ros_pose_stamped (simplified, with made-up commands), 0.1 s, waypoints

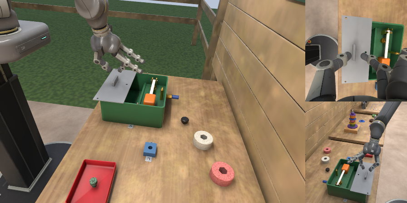R 455 102 198, 11 32 -94, 99 -1 12, 27, tips 0 -26 176, 30 124 157, 0 24 178, -30 123 158. Base. Camera 693 -637 565, -6 82 -58, 99 12 6
pose: {position: {x: 0.4546, y: 0.1021, z: 0.1980}, orientation: {x: -0.694, y: -0.699, z: -0.156, w: 0.074}}
gripper: {position: 0.0266}
thumb: {thumb_x: 0.0000, thumb_y: -0.0260, thumb_z: 0.1757}
index: {index_x: 0.0303, index_y: 0.1245, index_z: 0.1573}
middle: {middle_x: 0.0000, middle_y: 0.0239, middle_z: 0.1783}
ring: {ring_x: -0.0303, ring_y: 0.1235, ring_z: 0.1581}
base: {forward: 0.0000, left: 0.0000, turn_left: 0.000}

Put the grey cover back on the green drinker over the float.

pose: {position: {x: 0.4546, y: 0.1028, z: 0.1984}, orientation: {x: -0.691, y: -0.702, z: -0.158, w: 0.069}}
gripper: {position: 0.0276}
thumb: {thumb_x: 0.0000, thumb_y: -0.0266, thumb_z: 0.1759}
index: {index_x: 0.0303, index_y: 0.1248, index_z: 0.1572}
middle: {middle_x: 0.0000, middle_y: 0.0244, middle_z: 0.1785}
ring: {ring_x: -0.0303, ring_y: 0.1252, ring_z: 0.1564}
base: {forward: -0.0008, left: 0.0000, turn_left: 0.000}
